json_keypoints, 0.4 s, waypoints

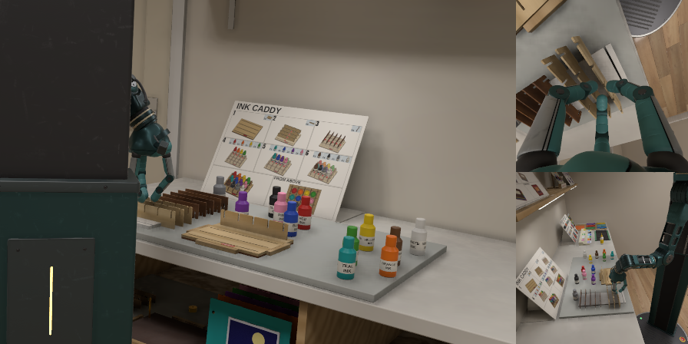R 359 -206 77, 0 0 -100, 33 94 0, 17, tips 0 -17 152, 15 8 152, -14 8 152. Base. Camera -1110 10 405, 94 -30 -17, -29 -95 7
{"arm": {"points": [359.7, -205.8, 197.4, 353.3, -223.6, 77.5, 365.7, -188.9, 77.3], "thumb": [0.0, -16.6, 152.4], "index": [14.5, 8.4, 152.4], "middle": [-14.5, 8.4, 152.4]}, "base": [0.0, 0.0, 0.000]}

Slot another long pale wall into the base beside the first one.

{"arm": {"points": [361.4, -204.2, 183.3, 354.1, -222.4, 63.8, 364.9, -190.1, 63.0], "thumb": [0.0, -13.7, 152.4], "index": [12.5, 7.4, 152.4], "middle": [-12.5, 7.4, 152.4]}, "base": [0.4, 0.0, 0.000]}
